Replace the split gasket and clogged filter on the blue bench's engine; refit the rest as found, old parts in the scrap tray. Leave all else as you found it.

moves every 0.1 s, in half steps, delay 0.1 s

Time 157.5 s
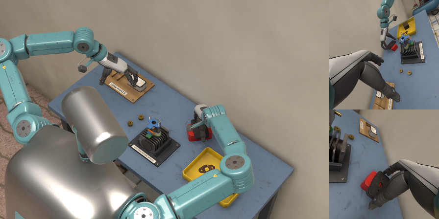C552 R532909554500600500484500599095t515490624i521599626m504603625e550842462 L456873577500600500400500503096t515513623i521394624m504394625e361834573

hold
Rt500504500i500503499m500496500
Rt500506500i500501499m500494500
Rt500506500i500501499m500494500
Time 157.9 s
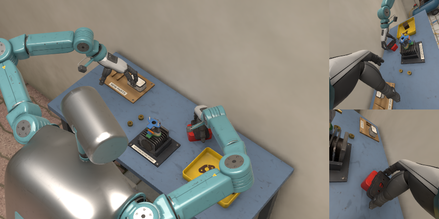C552 R532909554500600500484500599090t515494624i521598626m504599625e550842462 L456873577500600500400500503096t515513623i521394624m504394625e361833573

Rt500500501i500506498m500494500
Rm500494500
Rt500507501i500504499m500499501
Rt500514501i500499500m500499500
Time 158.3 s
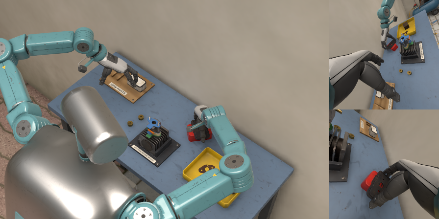C552 R532909554500600500484500599090t515493624i521600626m504595625e550842462 L456873577500600500400500503096t515513623i521394624m504394625e361833573

Rt500519501i500495501m500497500
Rt500515501m500493500
Ri500494502m500490501
hold
Rt499512501m500490500
hold
